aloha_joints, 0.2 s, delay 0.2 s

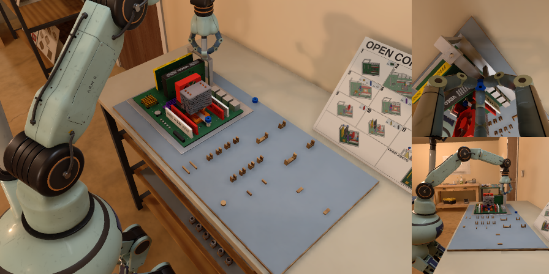R joints -19 35 63 -3 73 92, 562 198 128, 0 1 -100, 31 -95 -1, 14, tips 0 -15 131, 14 7 132, -13 8 131. Torso joints 208. Base. Camera -37 -581 726, 42 56 -71, 78 -63 -4
[-0.339, 0.604, 1.095, -0.056, 1.270, 1.601, 0.10, 0.000, -0.015, 0.131, 0.014, 0.007, 0.132, -0.013, 0.008, 0.131, 0.208, 0.000, 0.000, 0.000]

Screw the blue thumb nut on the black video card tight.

[-0.341, 0.607, 1.086, -0.061, 1.278, 2.566, 0.00, 0.000, -0.005, 0.125, 0.000, 0.001, 0.122, -0.001, 0.000, 0.122, 0.208, 0.000, 0.000, 0.000]
